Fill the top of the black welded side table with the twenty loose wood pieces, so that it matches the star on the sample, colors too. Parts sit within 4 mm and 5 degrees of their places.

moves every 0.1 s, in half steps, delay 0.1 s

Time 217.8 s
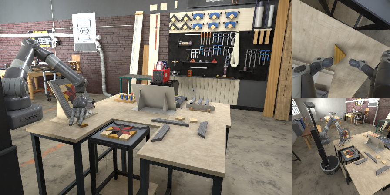C514 R385624575500600493498493400042t500466657i530622659m500532661r470622659e305497582

R500512500
R498524501
R498530501
R500530500
R500524500
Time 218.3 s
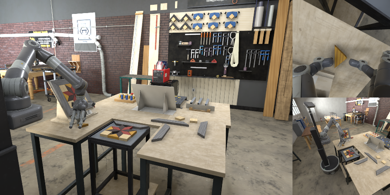C514 R385630576499600493498493400042t500466657i530622659m500532661r470622659e307500584

R500516500
R500508500
hold
hold
Rt500505500i500503498m500495499r500503497
Rt500506500
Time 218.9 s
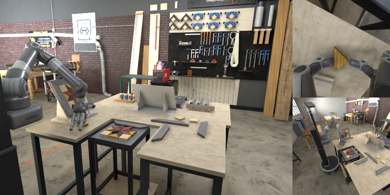C514 R385633576500600493498493400042t500466657i530622659m500532660r470622659e308502586

Rm500495500
Rt500504500m500495500r500503497
Rt500499500i500499501m500498499r500502498
Rt500499499i500494505m500497498r500499500
R500502500i500493506r500498501
Rt500502499i500492506r500499501
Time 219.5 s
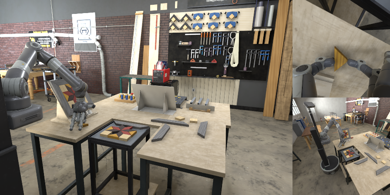C514 R385633576500600493498493400034t500470658i530623659m500527660r470620661e308502586

Rt500502500i500492506m500498500r500501499
hold
Ri500496503
R502500499r500497502
R510500490i500498501r500495503
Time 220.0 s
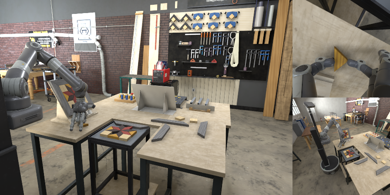C514 R385633576500600493498493400033t500470657i530612667m500527659r470617663e308502586

R520500480
R522500476r500496503
R519500478
R512500489
R505500496
